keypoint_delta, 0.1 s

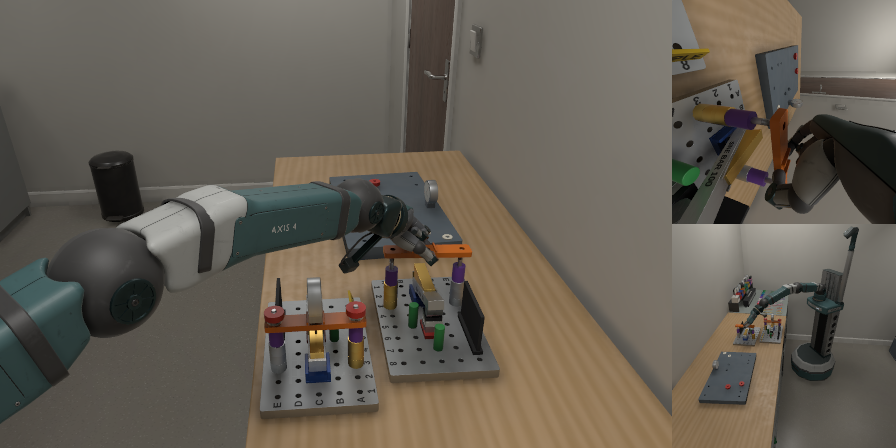R 160 468 786, 73 68 4, -3 -2 100, 13, tips 17 27 107, 18 65 108, 6 45 63. Base. Camera 596, -1 46 89, 100 2 0

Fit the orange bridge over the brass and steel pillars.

R500506500499500513500501487t499508496i502489494m500500500 B500500500
